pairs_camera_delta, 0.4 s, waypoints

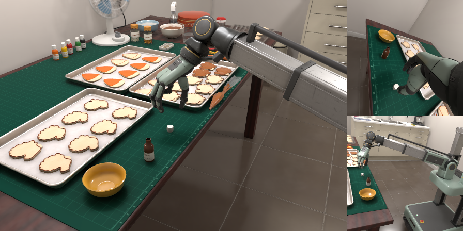R -7 -29 906, -2 87 49, -93 16 -32, 49, tips 15 15 125, 24 79 125, 6 79 125, -10 40 66. Camera 535, 0 -86 -51

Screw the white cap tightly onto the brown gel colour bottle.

position x=+0 y=+30 z=+33 rotation rx=-0.1 ry=-8.6 rz=-4.8 thumb thumb_x=+0 thumb_y=+0 thumb_z=+0 index index_x=+0 index_y=+0 index_z=-1 middle middle_x=+0 middle_y=+0 middle_z=+0 ring ring_x=+0 ring_y=+0 ring_z=+0
